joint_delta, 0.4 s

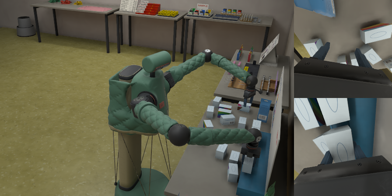R joints 108 46 -115 96 -79 77 -43, 828 -278 123, 0 1 -100, 100 0 0, 54. L joints 120 67 -124 104 -81 81 7, 733 487 150, 0 0 -100, -44 -90 0, 80. Torso joints 602. Base. Camera 826 -1901 1334, -35 82 -46, 92 39 1

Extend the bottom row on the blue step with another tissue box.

R500501500499500500499498 L475583516463458519550500 T499 B500500500
